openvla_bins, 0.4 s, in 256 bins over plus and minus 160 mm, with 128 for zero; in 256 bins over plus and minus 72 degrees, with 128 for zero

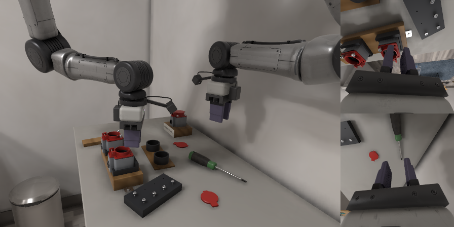R 146 7 627, -4 95 30, 63 -21 75, 30. L -101 72 568, -7 95 30, 3 31 -95, 19. Base. Camera 372, 4 -95 -30

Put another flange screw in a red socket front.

128 128 128 128 128 128 82 146 179 92 129 108 120 51 128 128 128
